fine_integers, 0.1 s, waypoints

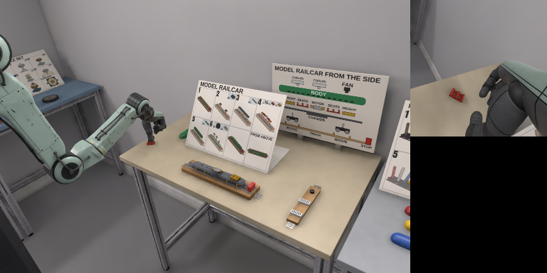R 584 63 53, 3 1 -100, 86 50 3, 19, tips 22 30 128, 23 83 131, 8 52 90, -13 48 79. Base. Camera -129 -928 723, 62 60 -51, 63 -76 -12
58390,6279,5348,15593,27074,324,1872,2178,2971,12847,2297,8292,13064,820,5214,8960,-1331,4839,7943,0,0,0

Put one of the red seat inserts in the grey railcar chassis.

58779,10334,3757,14750,27534,457,1923,2202,2933,12869,2276,8255,13110,821,5253,8873,-1333,4889,7877,19,0,-7
